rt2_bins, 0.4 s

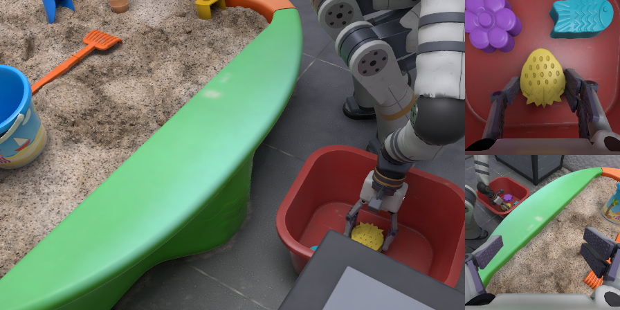R 485 -153 489, 4 75 -66, 100 -4 1, 120. L 186 335 27, 18 21 -96, 74 -67 -1, 72. Camera 655 990 1050, -16 -67 -72, -98 22 1

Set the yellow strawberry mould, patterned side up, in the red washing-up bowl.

0 128 128 128 128 128 128 0 128 128 130 128 128 128 108
